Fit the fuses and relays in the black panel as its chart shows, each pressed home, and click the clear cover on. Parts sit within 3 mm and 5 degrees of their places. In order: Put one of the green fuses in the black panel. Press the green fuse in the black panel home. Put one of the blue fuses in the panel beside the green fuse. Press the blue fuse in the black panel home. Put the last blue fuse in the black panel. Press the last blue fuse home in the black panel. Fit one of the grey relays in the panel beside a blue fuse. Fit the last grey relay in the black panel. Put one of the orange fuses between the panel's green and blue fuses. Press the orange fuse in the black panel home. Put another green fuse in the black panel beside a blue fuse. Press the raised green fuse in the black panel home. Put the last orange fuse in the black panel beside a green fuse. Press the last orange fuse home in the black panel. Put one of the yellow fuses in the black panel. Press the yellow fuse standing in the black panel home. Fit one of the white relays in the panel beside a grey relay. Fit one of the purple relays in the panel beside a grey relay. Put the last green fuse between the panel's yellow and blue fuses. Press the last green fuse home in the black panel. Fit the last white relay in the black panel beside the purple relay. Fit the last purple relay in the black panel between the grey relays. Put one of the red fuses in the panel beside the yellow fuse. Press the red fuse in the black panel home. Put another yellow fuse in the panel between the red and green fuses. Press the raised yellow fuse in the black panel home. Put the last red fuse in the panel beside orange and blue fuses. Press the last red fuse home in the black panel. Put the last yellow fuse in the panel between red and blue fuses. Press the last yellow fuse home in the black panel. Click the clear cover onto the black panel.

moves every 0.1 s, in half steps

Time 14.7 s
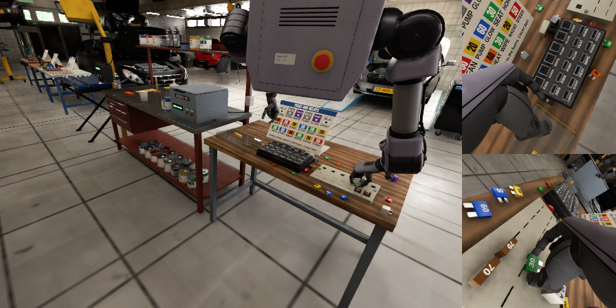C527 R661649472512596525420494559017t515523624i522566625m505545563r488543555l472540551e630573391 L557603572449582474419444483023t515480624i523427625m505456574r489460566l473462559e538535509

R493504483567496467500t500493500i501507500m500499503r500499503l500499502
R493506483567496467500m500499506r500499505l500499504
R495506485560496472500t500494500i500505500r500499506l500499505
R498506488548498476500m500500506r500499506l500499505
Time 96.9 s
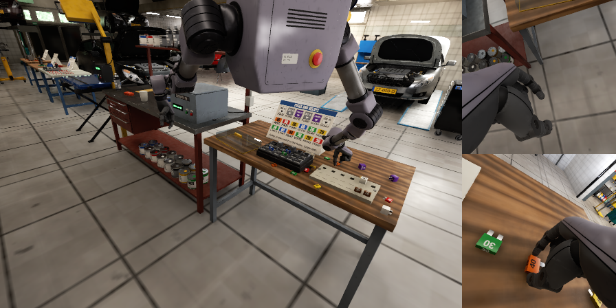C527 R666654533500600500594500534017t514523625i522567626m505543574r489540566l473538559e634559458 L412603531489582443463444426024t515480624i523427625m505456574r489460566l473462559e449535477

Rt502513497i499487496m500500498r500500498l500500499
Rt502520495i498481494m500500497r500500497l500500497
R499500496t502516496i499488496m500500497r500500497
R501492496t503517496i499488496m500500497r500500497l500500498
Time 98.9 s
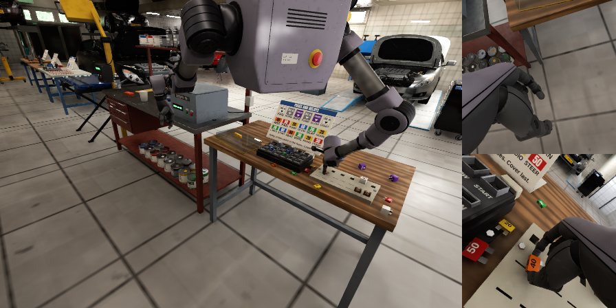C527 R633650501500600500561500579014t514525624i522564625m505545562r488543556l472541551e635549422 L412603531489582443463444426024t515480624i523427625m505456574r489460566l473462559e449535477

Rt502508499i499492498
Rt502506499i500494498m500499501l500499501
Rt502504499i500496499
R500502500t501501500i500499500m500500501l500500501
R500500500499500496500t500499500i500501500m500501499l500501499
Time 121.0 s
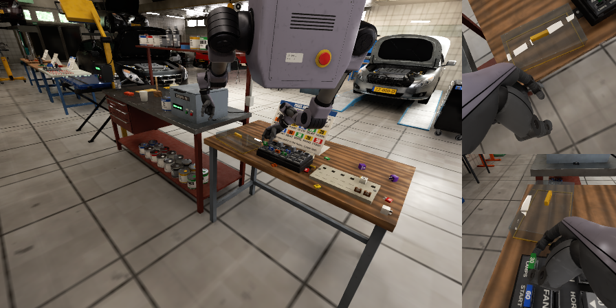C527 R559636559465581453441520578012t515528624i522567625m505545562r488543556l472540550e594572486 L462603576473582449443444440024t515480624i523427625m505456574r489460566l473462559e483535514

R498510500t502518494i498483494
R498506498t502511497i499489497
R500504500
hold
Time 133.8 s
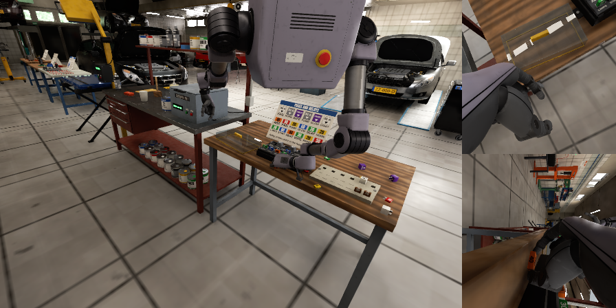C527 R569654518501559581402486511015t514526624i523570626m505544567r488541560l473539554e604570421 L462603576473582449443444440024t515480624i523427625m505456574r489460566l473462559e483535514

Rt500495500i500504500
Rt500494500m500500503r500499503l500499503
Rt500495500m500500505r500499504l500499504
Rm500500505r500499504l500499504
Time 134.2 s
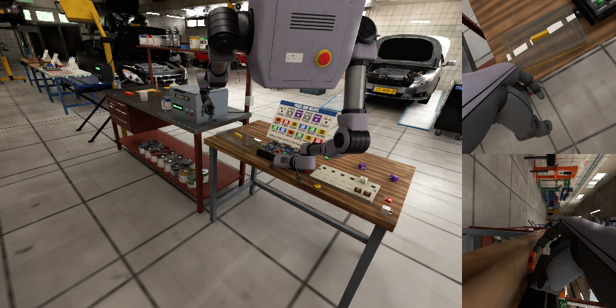C527 R569654519501559581402486511023t514521624i523574626m505543570r489540563l473538557e604570421 L462603576473582449443444440024t515480624i523427625m505456574r489460566l473462559e483535514

Rm500500504r500500503
Rl500500502
R500500498500494500500l500500501
R501498496500482500500r500500501
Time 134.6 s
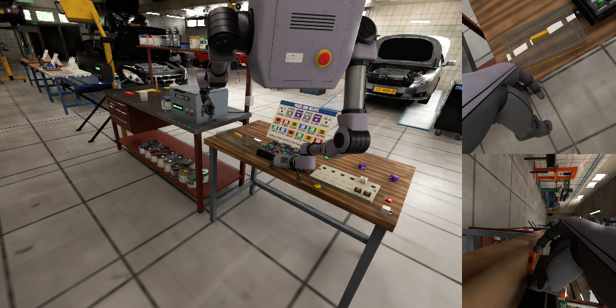C527 R569654518499559581401486510024t514520624i523574626m505543574r489540565l473538559e604571421 L462603576473582449443444440024t515480624i523427625m505456574r489460566l473462559e483535514

R505496495500472500500
R505496495500468500500
R504502497500478502500
R500508500500490502500
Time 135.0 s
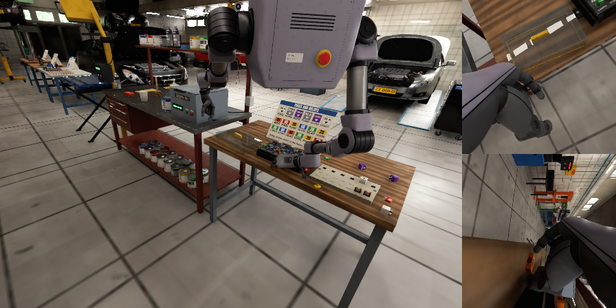C527 R569654517483559579402485490024t514519624i523574626m505543574r489540566l473538559e610572424 L462603577473582449443444440024t515480624i523427625m505456574r489460566l473462559e483535514

R500510500
hold
Rt502499501
Rt503499501
Rt503498501
R500504500t502503500i499496500
Rt502506500i499493500
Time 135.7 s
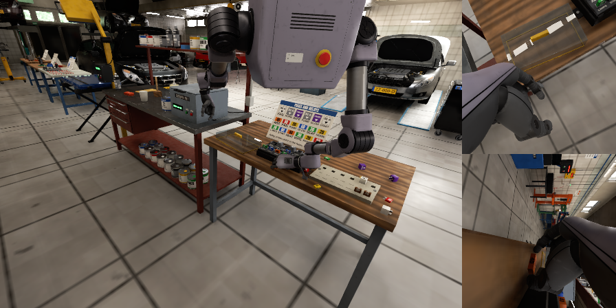C527 R569654517482558579402485489023t513520624i523573626m505543574r489540566l473538559e610572425 L462603576473582449443444440024t515480624i523427625m505456574r489460566l473462559e483535514

R500506500t502510500i499489500
Rt502504500i500495499
R502502500t502510498i499487497m500500498r500500498l500500498
R504496499t502516496i498480494m500500497r500500497
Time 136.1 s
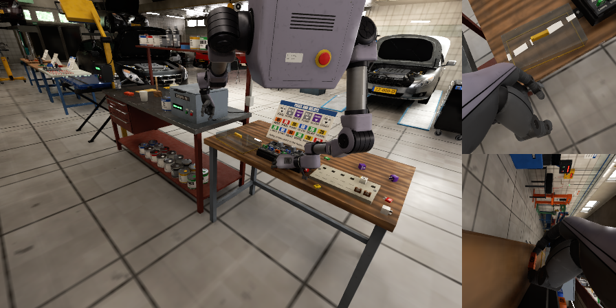C527 R569654517482559579402485489012t514528624i522567625m505543573r489540565l473538558e611572425 L462603577473582449443444440024t515480624i523427625m505456574r489460566l473462559e483535514

R502484500t502517495m500500497r500500497l500500497
R500472500t502512497i499489497m500500497r500500497
R499456506494500503500t503508498i500494498m500500497r500500497l500500498
R499432516487500509500m500500497r500500497l500500498
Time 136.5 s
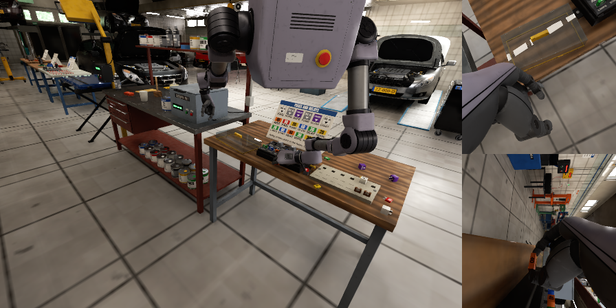C527 R569646518481561577402483489012t514528624i522566625m505543569r489540561l473538556e611571422 L462603576473582449443444440024t515480624i523427625m505456574r489460566l473462559e483535514

R500418531478502512500m500500497r500500497l500500498
R500426541467504517500i499491498m500500497r500501497l500501498
R498436551459504520500t501510498i499490498m500500497l500501498
R499440557453506521500t501508498i499491498m500500497r500501498l500501498
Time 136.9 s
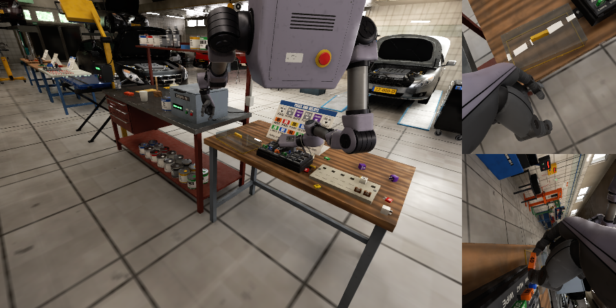C527 R569631527473576559405468498012t514528624i522566626m505544565r488541558l473539553e612572425 L462603577473582449443444440024t515480624i523427625m505456574r489460566l473462559e483535514

R497448560450508518500i499492498m500501498r500501498l500501498
R496456564444510517500r500501499
R495460570438514514500l500501499
R498466574433518511500
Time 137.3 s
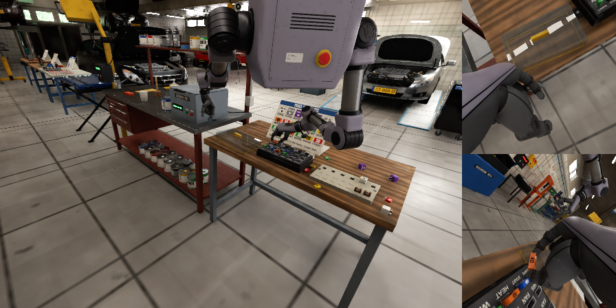C527 R568622540467591524410462522012t514528624i522566626m505544564r488542556l472540551e612576443 L462603576472582449443444440024t515480624i523427625m505456574r489460566l473462559e483535514

R496476576430522507500
R496486574431526503500
R494494573433530499500
R495504570434532496500t502510498i499490497r500501500
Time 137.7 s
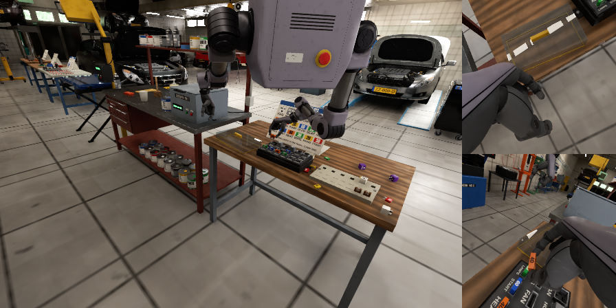C527 R567620555466592482419481555012t514528624i522566626m505544564r488542556l472540551e608577469 L462603577472582449443444440024t515480624i523427625m505456574r489460566l473462559e483535514

R495520568437536492500t502512497i499488496
R495536568441540489500t503514496i499487496m500501499
R494550554451534489500t503516496i499486496r500500499
R498554531472522491500t504517495i499484495
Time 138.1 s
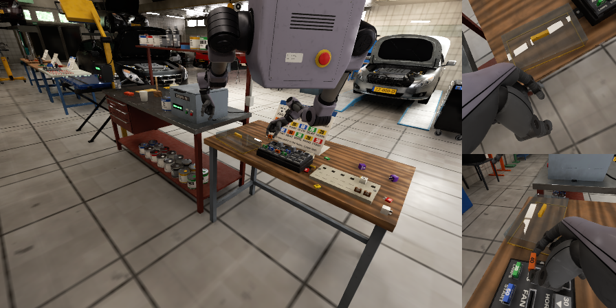C527 R566628566463581455436514576012t514528624i522566625m505545563r488543556l472540551e601570491 L462603577472582449443444440024t515480624i523427625m505456574r489460566l473462559e483535514

R499546515487512494500
R501522504
hold
Rt503514497i499486496
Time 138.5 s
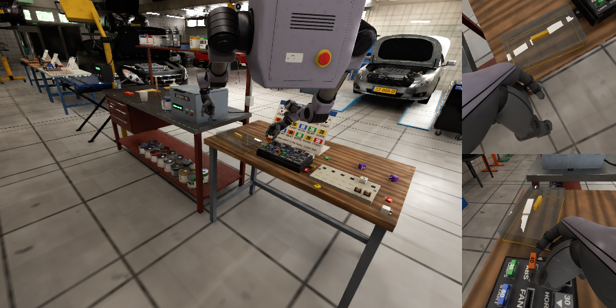C527 R566632567463580453439517577012t514529624i522566625m505545563r488543555l472540551e600568495 L462603576473582449443444440024t515480624i523427625m505456574r489460566l473462559e483535514

Rt502508498i499491498
R500512498502504498500t503512497i499488497
R502532498501508494500t503513497i499487496
R501534494499508494500
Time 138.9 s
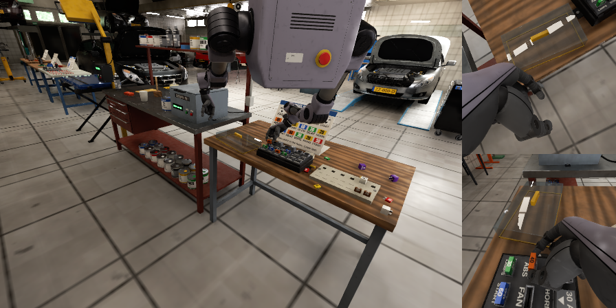C527 R566637567464581454442519579012t514528624i522566626m505545563r488543555l472540551e599569494 L462603576473582449443444440024t515480624i523427625m505456574r489460566l473462559e483535514

R497518496t503514496i499486495
Rt503513496i499488496
R500502502
Rt503514496i499487496
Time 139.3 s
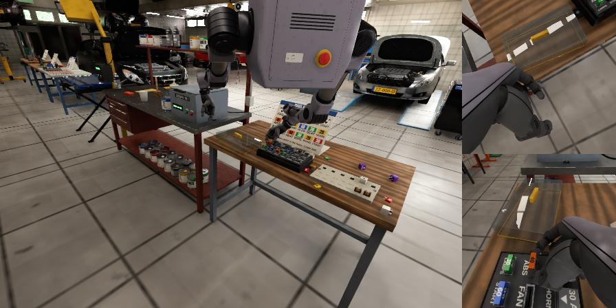C527 R566638567464582455443519580012t514528624i522566625m505545563r488543555l472540551e599569494 L462603576473582449443444440024t515480624i523427625m505456574r489460566l473462559e483535514

R500502500
hold
hold
hold
R500502502
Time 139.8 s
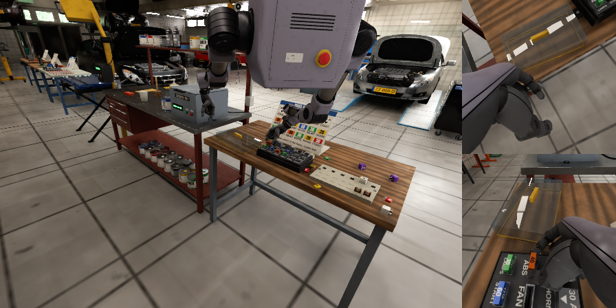C527 R566638567464582455443519580012t514528624i522566625m505545563r488543555l472540551e598569494 L462603577473582449443444440024t515480624i523427625m505456574r489460566l473462559e483535514

R499502504
R498502500503500504500
R495502497505500505500
R501504496507502507500t503515496i499485496
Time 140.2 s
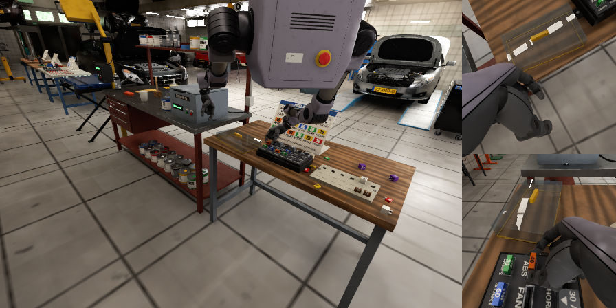C527 R566639567462582456443516580012t514528624i522566625m505545563r488543555l472540551e599569494 L463603576473582449443444440024t515480624i523427625m505456574r489460566l473462559e483535514

R504504499508502509500t503519494i498482494
R506506497510500510500t503522493i498479493
R505508493510500510500t504525492i498477491
R503508493507500507500t505528490i498474489
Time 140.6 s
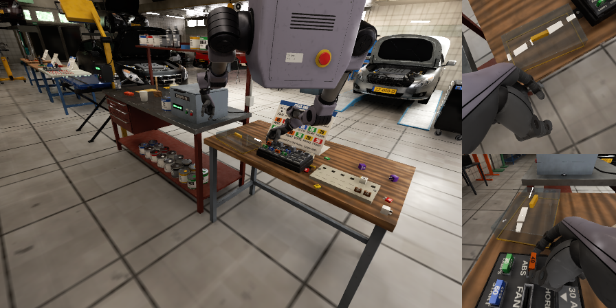C527 R566639567456582462442507581012t513528624i522565625m505545563r488543555l472540551e602570491 L463603577473582449443444440024t515480624i523427625m505456574r489460566l473462559e483535514

Rt506530488i498472487
hold
Rt506529489i498472488
Rt506528489i498473488
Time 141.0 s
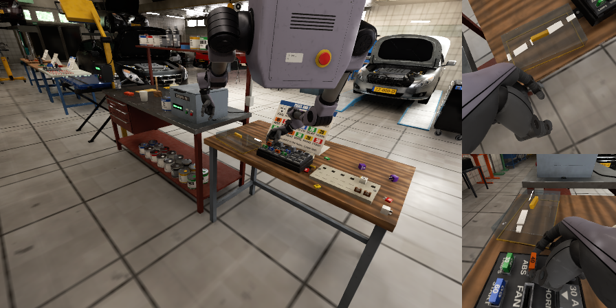C527 R566640567455582463442505581011t513529624i522565625m505545563r488543555l472540551e603570491 L462603577473582449443444440024t515480624i523427625m505456574r489460566l473462559e483535514

R497504496t506527490i498474489
R497508494t505526491i498475490
R497510494
R497512494t505525491i498476490
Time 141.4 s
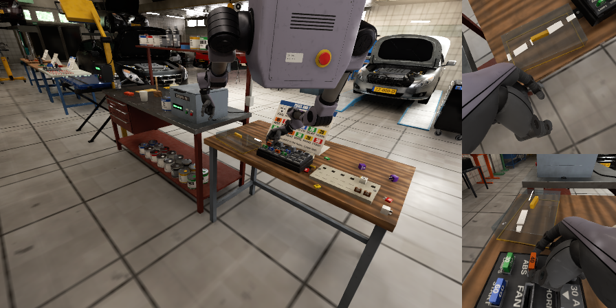C527 R566640566455582464442505581011t514529624i522565625m505545563r488543555l472540551e602570490 L463603577473582449443444440024t515480624i523427625m505456574r489460566l473462559e483535514

Ri498477491
Rt505524492
hold
hold
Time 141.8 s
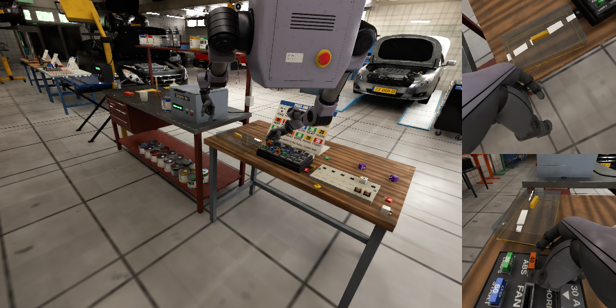C527 R566640567455582464442505581012t514528624i522565625m505545563r488543555l472540551e602570491 L463603577473582449443444440024t515480624i523427625m505456574r489460566l473462559e483535514

Rt502513496i499488496
R497506496t499500500i500500501
R497502496t500499500i500501500
R499498496
R500478498t501500500i500500499
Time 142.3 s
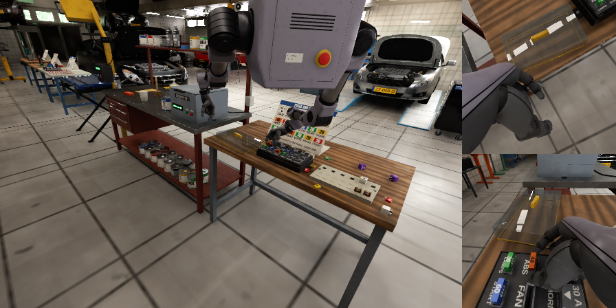C527 R566640566456582463442505581015t513526624i522568626m505545563r488543555l472540551e602571490 L462603576473582449443444440024t515480624i523427625m505456574r489460566l473462559e483535514

R500464500t501499500i500500499
R500472500t500496500i500503500
Rt500495500m500499502r500499502l500499502
Rt500497500m500498506r500499505l500499504
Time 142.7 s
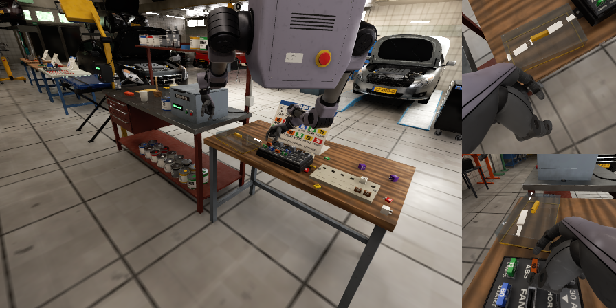C527 R566635566456582463442505581020t514522624i523570625m505545564r488542557l472539552e603572488 L462603576473582449443444440024t515480624i523427625m505456574r489460566l473462559e483535514

Rt501499500m500498507r500499506l500499504
Rt501502500i500499500m500499509r500498508l500499507
R500500500502502498500t501506500i500495500l500499505
R500500500505502493500t500509500i499492500r500499504
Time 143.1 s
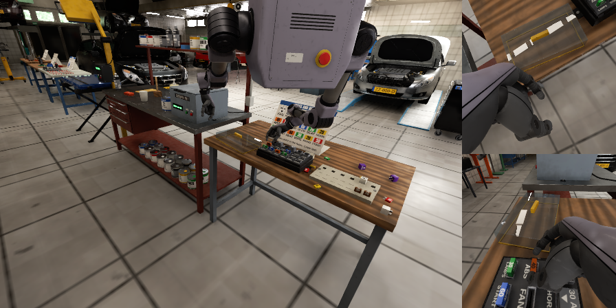C527 R566635566456583464443505582014t515526624i522567626m505543574r489540565l473538559e603572487 L462603577473582449443444440024t515480624i523427625m505456574r489460566l473462559e483535514

R498500498506504489500t500510500i499490500
R496498499508504486500t500503500i499496500
R496498499508504486500t501506498i499492497m500500499r500500499l500500499
R497498496508506486500t500499500i500498500m500501500r500500499l500499500
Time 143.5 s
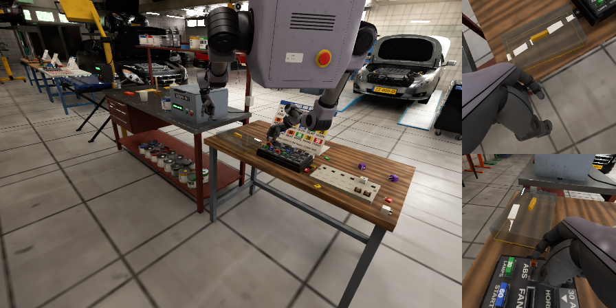C527 R566635566464588470446506584001t515534623i521558624m505543574r489540566l473538559e599573483 L462603577473582449443444440024t515480624i523427625m505456574r489460566l473462559e483535514

R498498498510506486500t500502501i500497501r500500501
R498498498508504488500m500500501r500500501l500500501
R498498498506504491500t500503500
R498500498506504491500t501509497i499491496m500500499r500500499l500501499
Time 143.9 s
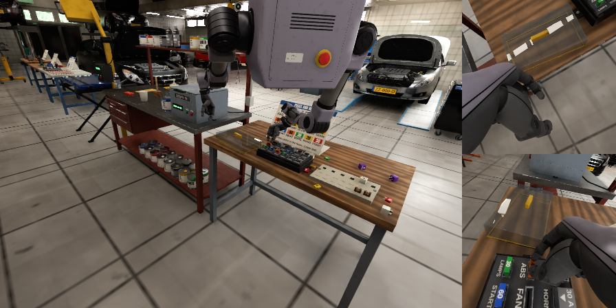C527 R566635566471593477450506586000t515535624i521556626m505544574r489540566l473538560e595575478 L462603577473582449443444440024t515480624i523427625m505456574r489460566l473462559e483535514

R498506498t500502500i500500499m500500499l500500499
R500512500i500502501m500500501
R502514502m500500501l500500501
R500518498t499498501r500500501
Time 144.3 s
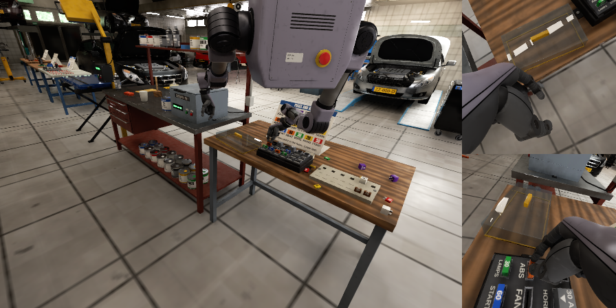C527 R566636567472593478450505587000t517537624i521554625m505544575r489540565l473538559e594575477 L463603577473582449443444440024t515480624i523427625m505456574r489460566l473462559e483535514

R499522496500500498500i500503500
R501522494i500504501
R501518494i500504501
Rt496500500i500503501
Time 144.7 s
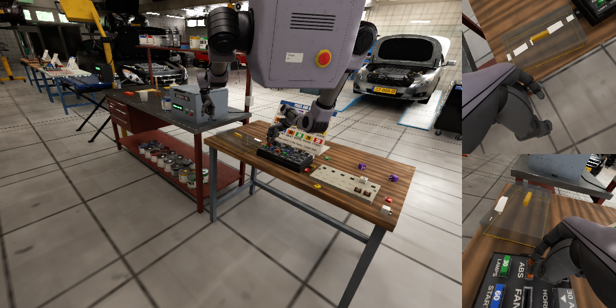C527 R566637567473594479451505587000t518536625i521556625m505544574r489540566l473538560e594574478 L463603577473582449443444440024t515480624i523427625m505456574r489460566l473462559e483535514

Ri500503501
Rt495499500
Rt494497500i500505501
R498510492t494493500i501509501
R500500492t493488499i501514500
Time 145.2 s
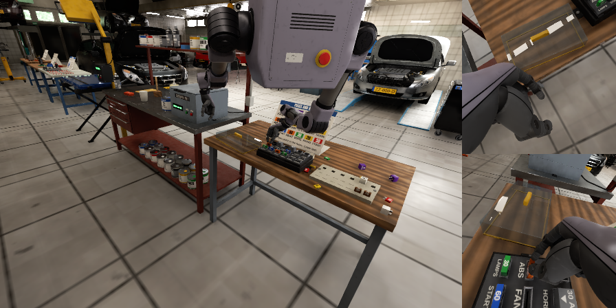C527 R565637567473594478451506587000t516536624i522560626m505544574r489540566l473538560e593574478 L462603577473582449443444440024t515480624i523427625m505456574r489460566l473462559e483535514

R503484493t494483499i501512499
R509470492500498500500t498482499i501508499
R542472476498490500500t503492500
R581484454496480499500t504498501
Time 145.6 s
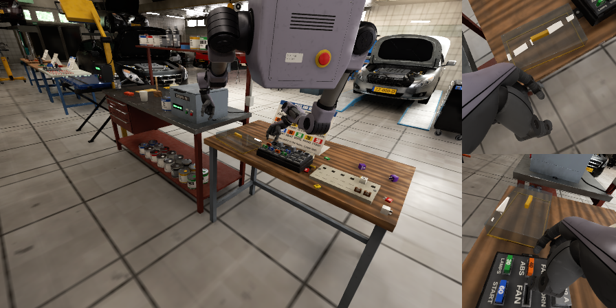C527 R569632564474594477448506585025t512518623i523572625m505544574r489540566l473538560e597575475 L462602577472582449443444440024t515480624i523427625m505456574r489460566l473462559e483535514

R608494439496476499500t503502501
R612500436496476499500
R614504435496476501500
R617506433496476501500
